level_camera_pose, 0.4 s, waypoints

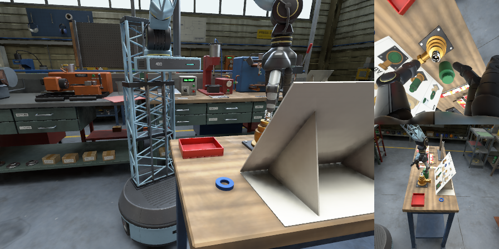R 296 112 625, 0 100 -1, 51 1 86, 80, tips 0 -52 176, 30 123 158, 0 51 178, -30 124 157. Camera 287, 0 29 96, 100 0 0
R574528406500600499551501586080t500500500i500500500m500500500r500500500

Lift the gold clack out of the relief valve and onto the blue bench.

R572528406500600499554500584080t500500501i500502498m500499501
